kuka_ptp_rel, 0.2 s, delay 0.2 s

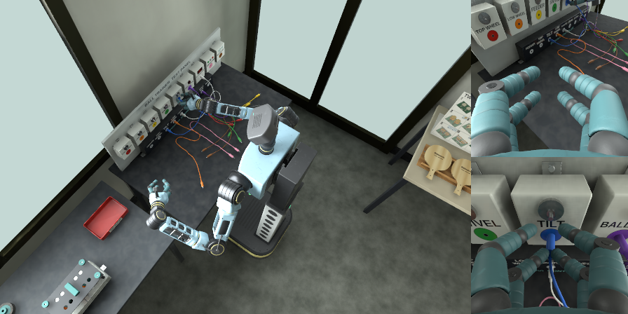R joints 35 18 -36 100 -4 -63 131, 658 -118 210, 91 3 -41, 4 -100 0, 24, tips 19 -22 131, 19 18 131, -19 9 130, -19 -8 131. L joints -19 38 48 119 104 -85 41, 398 359 256, 59 -69 -42, -76 -65 0, 22, tips 19 19 131, 19 -19 131, -19 -19 131, -19 19 131. Torso joints 664. Base. Camera -206 664 1731, 24 -39 -89, -82 -57 3

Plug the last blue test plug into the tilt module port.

R: PTP_REL {A1 -1.80, A2 1.02, A3 0.26, A4 4.48, A5 -0.33, A6 -2.44, A7 0.08}
R: GRIP(29.2)
R: SET_middle({middle_x 0.0, middle_y 6.2, middle_z 3.4})
L: PTP_REL {A1 -0.18, A2 -0.21, A3 0.36, A4 0.26, A5 0.11, A6 -0.16, A7 0.00}
L: GRIP(22.3)
